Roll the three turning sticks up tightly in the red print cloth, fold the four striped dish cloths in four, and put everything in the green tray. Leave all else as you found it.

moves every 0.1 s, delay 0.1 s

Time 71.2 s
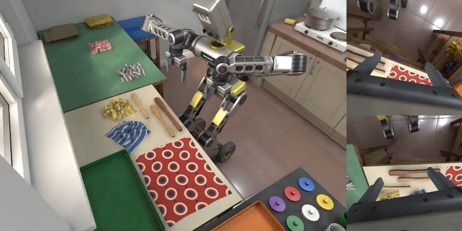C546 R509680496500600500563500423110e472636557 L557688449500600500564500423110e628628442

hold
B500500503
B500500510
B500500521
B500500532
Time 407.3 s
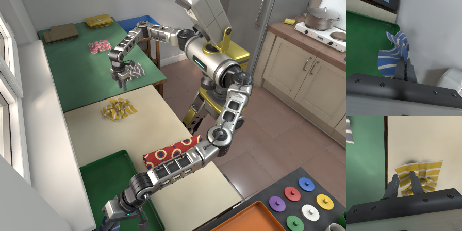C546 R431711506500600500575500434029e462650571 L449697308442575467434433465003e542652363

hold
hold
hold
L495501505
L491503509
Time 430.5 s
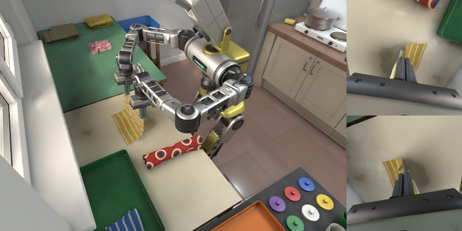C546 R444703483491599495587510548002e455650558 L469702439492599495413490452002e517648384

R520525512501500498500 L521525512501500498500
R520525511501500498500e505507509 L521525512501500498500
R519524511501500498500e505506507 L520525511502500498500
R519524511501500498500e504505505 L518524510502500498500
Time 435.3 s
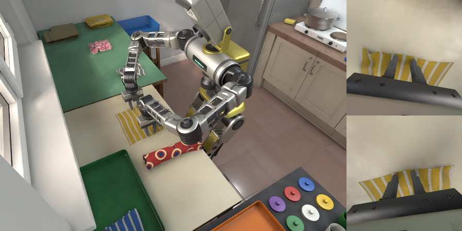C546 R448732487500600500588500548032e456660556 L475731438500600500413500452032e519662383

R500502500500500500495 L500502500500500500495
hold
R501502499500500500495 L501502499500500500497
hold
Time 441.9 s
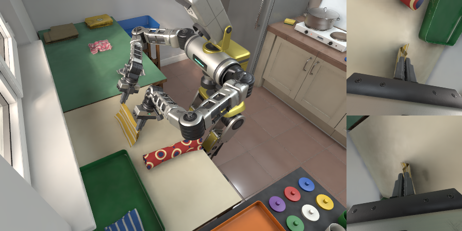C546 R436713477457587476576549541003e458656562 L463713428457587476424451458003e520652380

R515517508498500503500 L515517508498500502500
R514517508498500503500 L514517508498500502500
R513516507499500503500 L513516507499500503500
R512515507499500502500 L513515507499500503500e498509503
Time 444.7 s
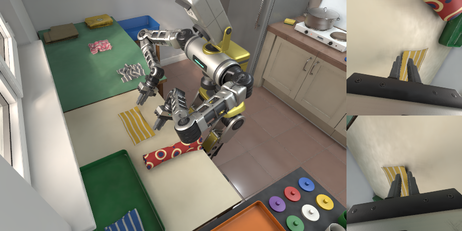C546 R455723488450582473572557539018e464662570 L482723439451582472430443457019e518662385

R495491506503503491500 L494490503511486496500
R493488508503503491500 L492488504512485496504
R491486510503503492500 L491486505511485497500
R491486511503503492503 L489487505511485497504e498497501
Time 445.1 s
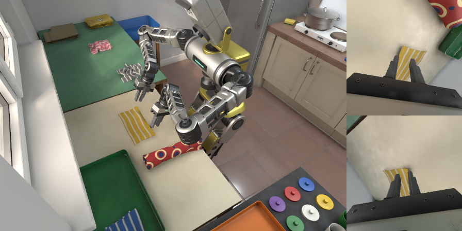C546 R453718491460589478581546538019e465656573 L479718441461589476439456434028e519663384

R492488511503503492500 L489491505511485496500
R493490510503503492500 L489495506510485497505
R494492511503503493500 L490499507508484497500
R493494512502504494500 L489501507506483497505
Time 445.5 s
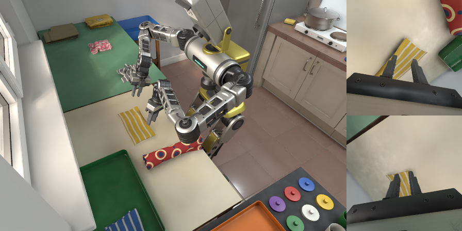C546 R450713496469594484587535536022e467653576 L474715443471594482454470416037e517664386

R492494513502505494500 L488502508505482497500
R492494514502504494503 L487502509505482497504
R492494514503504494500 L486503510506482497500
R492495515503504494500 L486503511506483497505
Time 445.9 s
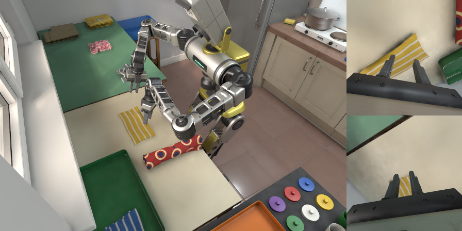C546 R446711501477597488592525531025e469650579 L469716447480597483477479405046e514667393

R492495514502504495500 L486503510505483497500
R492495514502504495500 L486504510505482497505
R492495514503504494500 L486504510505482498500
R492496513503505494503 L487503510506483498505
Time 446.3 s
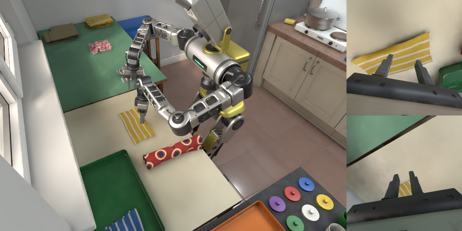C546 R443709508485599493595517526025e471649581 L463718452489598486502487401056e511669400

R493497512502505495500 L488503509506483497500
R494497511502504495500 L490503509506482497505
R495498509502504494500 L491503507505482497500
R496498507503504494500 L492502505505483498504
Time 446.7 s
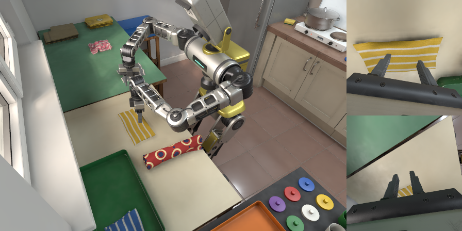C546 R440707512493600497598508520028e471649581 L458719455496600493528494404066e509671406

R497498505503504494500 L495501504506483498500e499501504
R499499503502504495503 L497501503506483497500
R500500501501502497500 L498501501503489498500
R500500500
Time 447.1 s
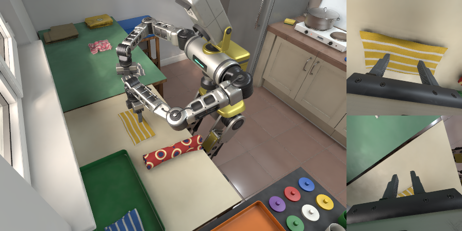C546 R440707514500600500599500515031e469648580 L457719457501600500548499412070e509672408

L500499500
hold
hold
hold
L501509500
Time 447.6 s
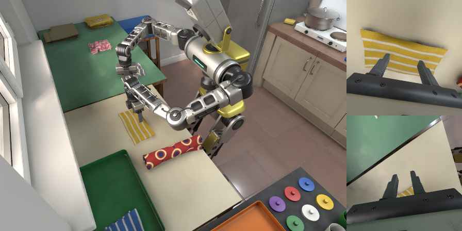C546 R440707514500600500599500515031e469649580 L457719457501600500548499413070e509672408

L502517500
L502521500
L502520500
L501517500
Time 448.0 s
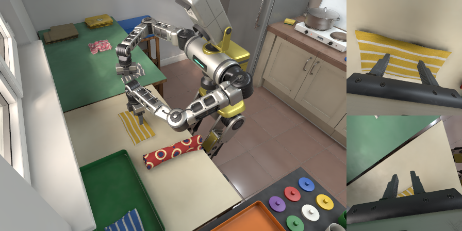C546 R440707514500600500599500515031e469649580 L457726457501600499548499412070e510675408

L500514500
L500509501
L500506501
L500504500
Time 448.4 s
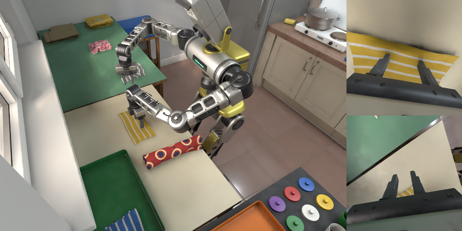C546 R440707514500600500599500515031e469648580 L458731457501600499548499412070e511677409

L500503500500500500496
hold
L501502499500500500496
L502502498
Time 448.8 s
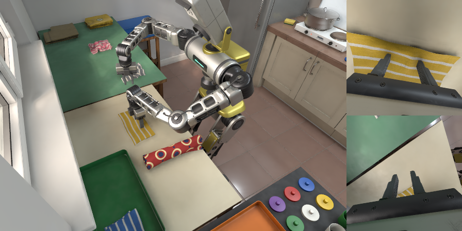C546 R440707514500600500599500515031e469648580 L457731457500600500548500412062e511678409

L502502497500500499497
hold
L501502498499500499496
L501502497
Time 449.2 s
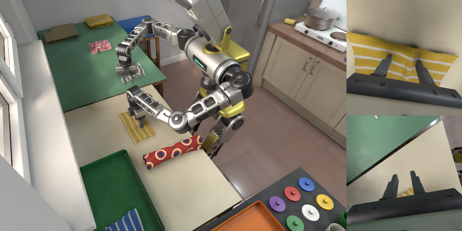C546 R440707514500600500599500515031e469649580 L458731457500600500548500412055e512678408

L501502497500500500497
hold
L501502498499499500496
L501502498
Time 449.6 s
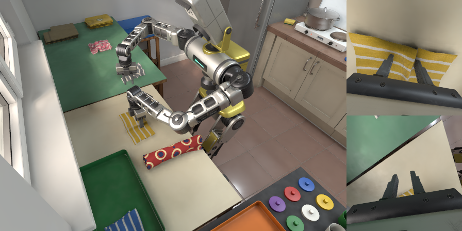C546 R440707514500600500599500515031e469649580 L458731456500600500548500412049e512678408

L501502497500500499497
hold
L502502497500500500496
hold
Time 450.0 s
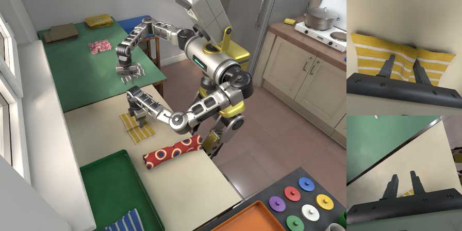C546 R440707514500600500599500515031e469649580 L458731455500600500548500412042e512678407

L501502498499500500497
L501502498
L501502498500500499496
hold
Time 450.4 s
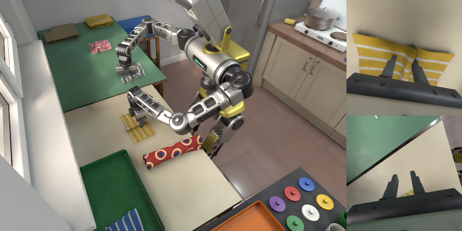C546 R440707514500600500599500515031e469649580 L459731455500600500548500412035e512678407

L500502499500500499497
L500502500
L500502501499499500496
L499502501
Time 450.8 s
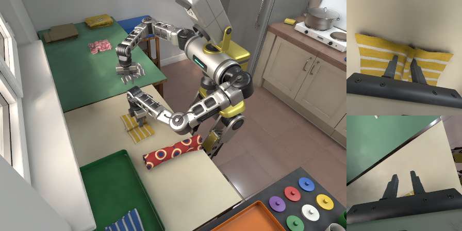C546 R440707514500600500599500515031e469648580 L459731455501600500548500412028e512678407

L499502501500500500497
hold
L500502501500500500496
L500502501
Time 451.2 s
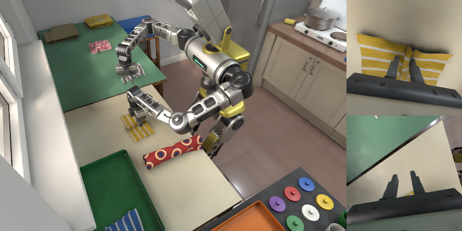C546 R440707514500600500599500515031e469649580 L458731455500600500548500412022e512678408

L500502501500500500496
L499502501
L499502501500500500496
hold
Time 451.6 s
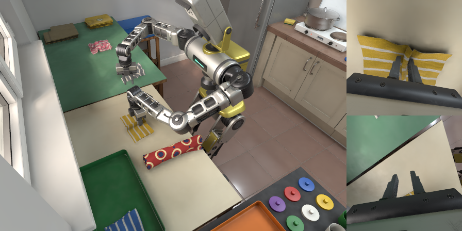C546 R440707514500600500599500515031e469649580 L458731456500600500548500412015e512678408

L500502501500500499497
hold
L499502501500500500494
L499502502500500500494
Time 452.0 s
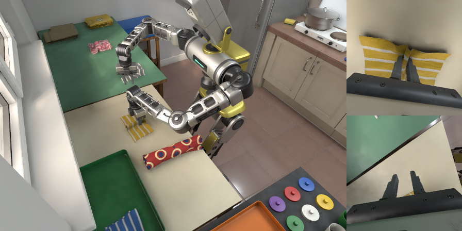C546 R440707514500600500599500515031e469649580 L458731456501600500548500412004e512678409

hold
hold
L500502501
hold
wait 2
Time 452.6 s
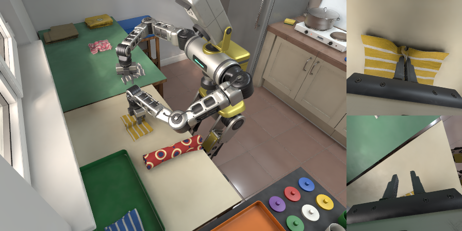C546 R440707514500600500599500515031e469648580 L458731457501600500548500412004e511678409

L500498500
L500493500
L499487499
L499483499
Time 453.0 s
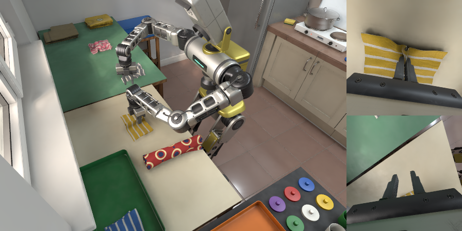C546 R440707514500600500599500515031e469649580 L457729457501600500548500412004e511677409

L500482499
L500481499e496489496
L499479499
L499477499
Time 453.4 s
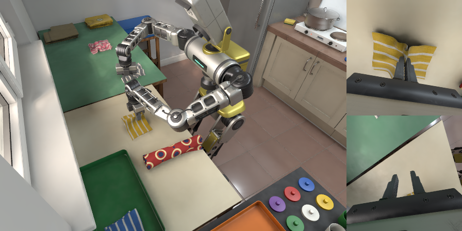C546 R440707514500600500599500515031e469649580 L457720456501600500548500412004e509672407

L500476500
L500476499
L499476499
L498475498500501500500e495481496
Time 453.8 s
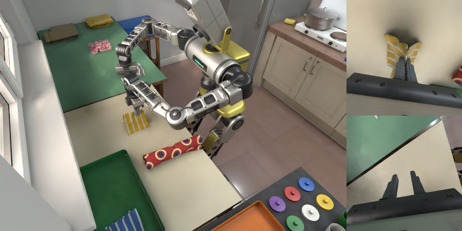C546 R440707514500600500599500515031e469649580 L457710456501600500548500412004e508668407

L499473495499504501500e496476492
L498471490499506502500e497475490
L498470486499507502500e500472486
L497471482499508501500e501475487
